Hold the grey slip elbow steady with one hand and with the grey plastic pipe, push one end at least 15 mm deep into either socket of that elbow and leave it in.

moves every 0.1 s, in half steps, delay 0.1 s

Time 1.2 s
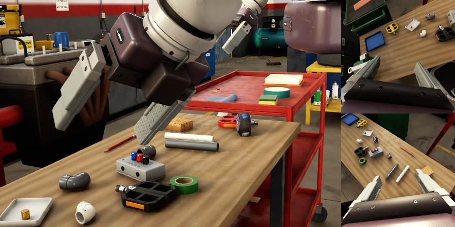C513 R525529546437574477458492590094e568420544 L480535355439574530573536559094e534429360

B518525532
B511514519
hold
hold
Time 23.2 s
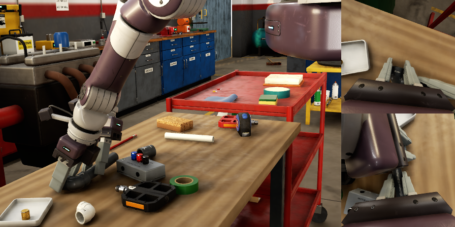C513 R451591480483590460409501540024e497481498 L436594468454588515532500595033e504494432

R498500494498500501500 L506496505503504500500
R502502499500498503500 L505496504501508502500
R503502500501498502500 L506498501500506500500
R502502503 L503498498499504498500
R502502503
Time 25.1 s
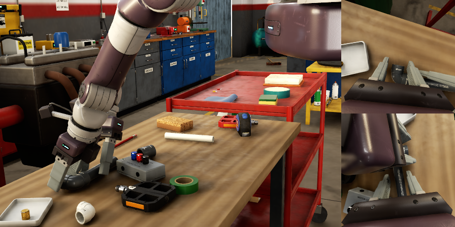C513 R452589482482590459408500540045e497478499 L438591468455588518536500593051e504490431

R512430524 L529432489
R514422527 L536426485
R515422528 L538424485500500500500
R514428527 L537432486
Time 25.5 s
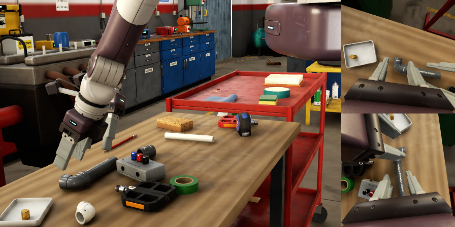C513 R454574487482590460408499540045e499463503 L444576466455587518536500593051e509474428

R509446520 L527448490
R506466513 L519468492
R503484505 L511486495
R503494500
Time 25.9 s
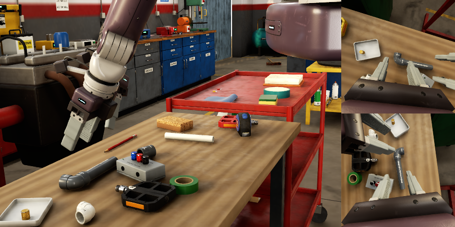C513 R456566491482590460408500540045e501456505 L448568464455587518536500593051e513467427

L502498499
hold
hold
hold
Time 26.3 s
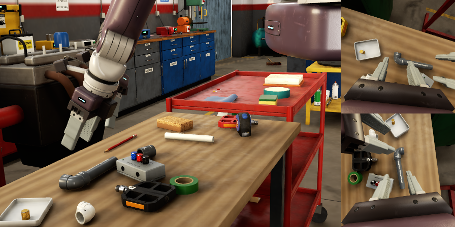C513 R456566491483590460408500540045e501456505 L448568464455588518536500593051e513466427

hold
hold
hold
hold
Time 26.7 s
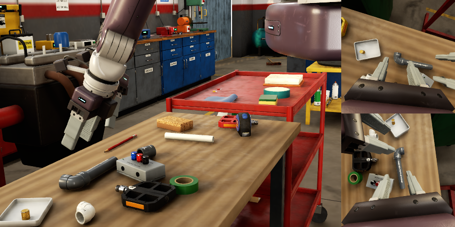C513 R456566491483590460408500540045e501456505 L448568464455588518536500593051e513466427

hold
hold
hold
hold
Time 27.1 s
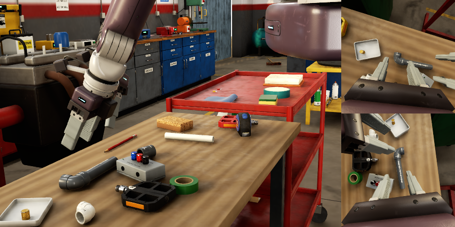C513 R456566491483590460408500540045e501456505 L448568464455588518536500593051e513466427

done
